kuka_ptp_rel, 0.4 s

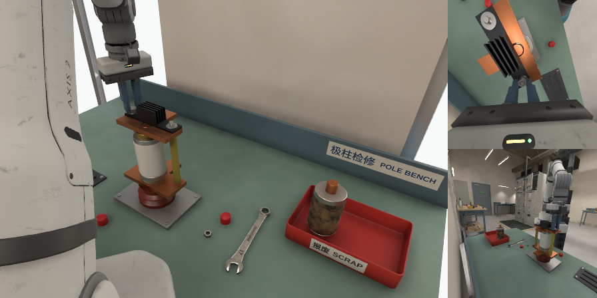R joints -81 33 89 0 58 153, 153 578 262, -1 0 -100, -96 -29 1, 16. Torso joints 526. Base. Camera 162 -135 594, 25 79 -56, 95 -30 0

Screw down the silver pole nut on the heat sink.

PTP_REL {A1 -0.12, A2 0.08, A3 -0.10, A4 -0.10, A5 0.00, A6 0.35}
GRIP(31.0)
